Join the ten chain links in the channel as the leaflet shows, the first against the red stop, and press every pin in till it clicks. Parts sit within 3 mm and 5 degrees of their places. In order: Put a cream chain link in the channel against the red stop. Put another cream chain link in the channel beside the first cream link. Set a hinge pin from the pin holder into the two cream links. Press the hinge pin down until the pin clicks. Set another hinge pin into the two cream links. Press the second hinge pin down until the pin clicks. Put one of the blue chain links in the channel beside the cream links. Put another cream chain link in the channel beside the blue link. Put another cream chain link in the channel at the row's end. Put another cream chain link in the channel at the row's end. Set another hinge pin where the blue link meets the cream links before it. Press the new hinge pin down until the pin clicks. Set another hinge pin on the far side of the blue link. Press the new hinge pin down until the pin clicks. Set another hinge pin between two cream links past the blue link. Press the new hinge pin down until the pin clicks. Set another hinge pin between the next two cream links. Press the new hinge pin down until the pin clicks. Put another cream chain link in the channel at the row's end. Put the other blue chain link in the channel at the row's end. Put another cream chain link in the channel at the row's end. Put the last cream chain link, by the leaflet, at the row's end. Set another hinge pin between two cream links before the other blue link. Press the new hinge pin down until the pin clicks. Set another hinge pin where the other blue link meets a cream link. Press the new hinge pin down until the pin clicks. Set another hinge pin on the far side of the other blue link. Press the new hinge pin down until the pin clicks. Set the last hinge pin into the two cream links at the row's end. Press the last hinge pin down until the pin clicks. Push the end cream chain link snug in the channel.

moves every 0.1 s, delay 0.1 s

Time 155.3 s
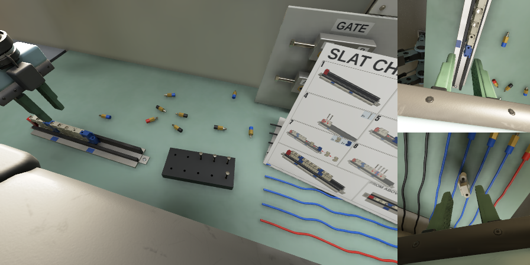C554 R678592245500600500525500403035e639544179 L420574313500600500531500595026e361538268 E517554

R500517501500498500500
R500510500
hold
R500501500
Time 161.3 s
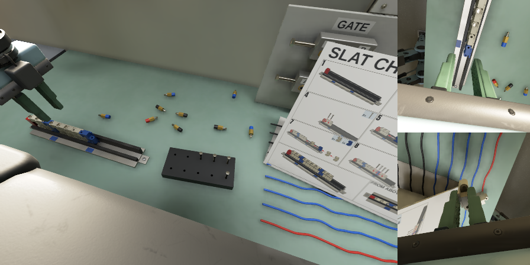C554 R648571248500600500509500400013e638538175 L420573313500600500530500595026e361538268 E517554

R495503496500502501500
R495502497500502500500
R494502497500502500500
R495502497
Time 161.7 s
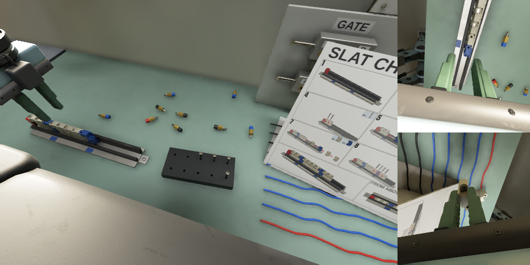C554 R646572246500600500506500400013e637538173 L420573313500600500530500595026e361538268 E517554

R496502498500501500500e497488494 Le500500499
R497502498e498489495 Le500499500
R497501499500501500500e498490496 Le500500500
R498501500e499491497 Le500500500
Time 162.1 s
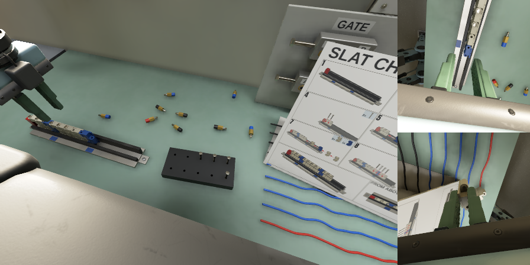C554 R644573245500600500505500400013e637537171 L420573313500600501531500595026e361538268 E517554

R499500500e499491498 Le500500500
Re499491498 Le500500500
R500500500e499491498 Le500500500
Re499491498 Le500500500
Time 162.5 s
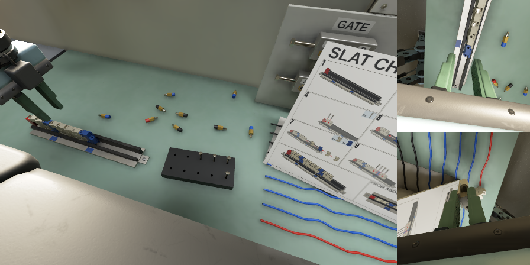C554 R644573245500600500504500400013e636537170 L420573313500600500530500595026e361538268 E517554

Re499491499 Le500500500
Re499491499 Le500500500
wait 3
B500503500
B499507500
B499512500
